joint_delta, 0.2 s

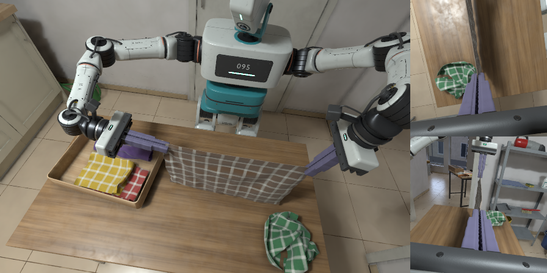R joints 107 62 -113 76 1 75 -93, 515 -208 297, 4 98 -17, 100 -4 0, 2. L joints 135 27 -127 66 -41 92 -64, 528 201 310, -1 -17 -99, -100 4 0, 2. Torso joints 305. Base. Camera 829 -77 800, -59 -3 -80, -14 99 6

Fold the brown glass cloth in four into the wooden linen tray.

R500500500499500501500498 L500500500500500500499498 B500500500
